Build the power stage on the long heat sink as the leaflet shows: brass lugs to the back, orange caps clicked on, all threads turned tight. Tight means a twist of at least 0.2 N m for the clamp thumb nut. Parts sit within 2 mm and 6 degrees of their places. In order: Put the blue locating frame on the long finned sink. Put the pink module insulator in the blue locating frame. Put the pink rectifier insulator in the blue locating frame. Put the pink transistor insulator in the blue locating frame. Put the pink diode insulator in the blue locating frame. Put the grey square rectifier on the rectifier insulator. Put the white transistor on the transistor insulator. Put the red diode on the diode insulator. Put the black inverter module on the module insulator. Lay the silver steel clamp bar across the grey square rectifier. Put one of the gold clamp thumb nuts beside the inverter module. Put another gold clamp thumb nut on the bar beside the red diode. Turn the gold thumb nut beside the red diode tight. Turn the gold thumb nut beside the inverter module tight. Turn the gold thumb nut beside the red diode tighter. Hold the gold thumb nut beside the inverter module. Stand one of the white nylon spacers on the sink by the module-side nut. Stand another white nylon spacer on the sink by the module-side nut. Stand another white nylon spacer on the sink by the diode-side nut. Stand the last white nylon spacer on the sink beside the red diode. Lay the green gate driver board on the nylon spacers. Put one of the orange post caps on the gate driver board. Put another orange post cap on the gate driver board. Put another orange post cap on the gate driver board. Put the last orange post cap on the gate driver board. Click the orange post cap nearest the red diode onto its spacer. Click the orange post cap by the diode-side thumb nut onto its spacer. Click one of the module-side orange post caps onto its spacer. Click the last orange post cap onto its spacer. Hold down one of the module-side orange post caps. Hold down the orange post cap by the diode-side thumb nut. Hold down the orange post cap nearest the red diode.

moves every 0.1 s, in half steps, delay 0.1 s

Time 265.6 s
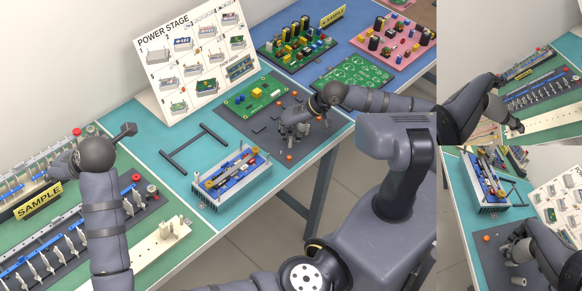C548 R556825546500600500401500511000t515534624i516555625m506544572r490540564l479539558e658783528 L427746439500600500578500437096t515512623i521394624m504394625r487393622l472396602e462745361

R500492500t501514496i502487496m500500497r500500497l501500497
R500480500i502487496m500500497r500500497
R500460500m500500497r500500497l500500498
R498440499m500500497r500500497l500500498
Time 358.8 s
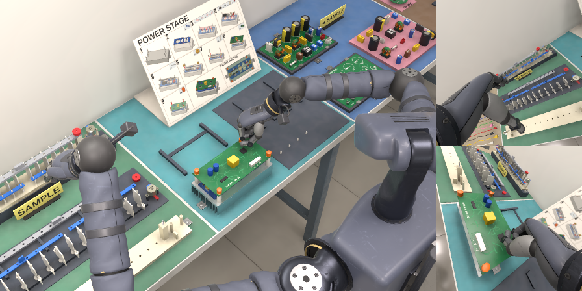C548 R524811528498599486401500511000t535565602i521542564m505540564r490537559l478537555e628762540 L427746439500600500578500437096t515512623i521394624m504394625r487393622l472396602e462745362

R514482490
R528480481
R544486469
R559492461
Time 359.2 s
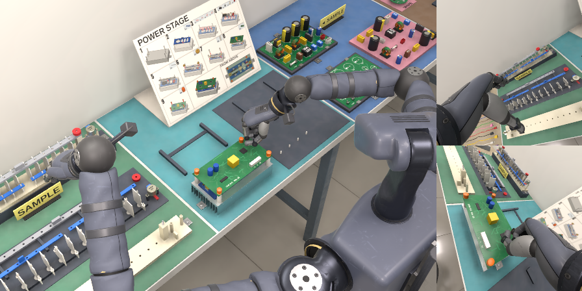C548 R528808526498599487401500511000t535565602i521542564m506540564r490537559l478537555e631760540 L427746439500600500578500437096t515512623i521394624m504394625r487393622l472396602e462745362

R566500457
R559506461
R546512468e541496492
R528518481
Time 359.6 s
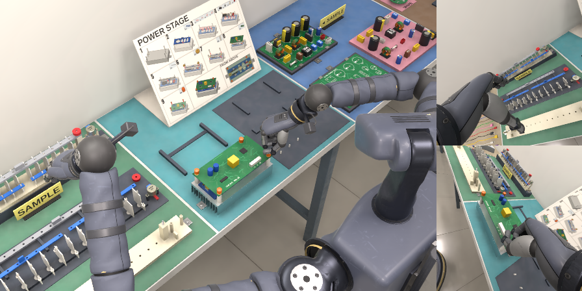C548 R541808517498599487401500512000t535565602i521542564m506540564r490537559l478537555e645760538 L427746439500600500578500437096t515512623i521394624m504394625r487393622l472396602e462745362

R514518490
R505512497
hold
hold
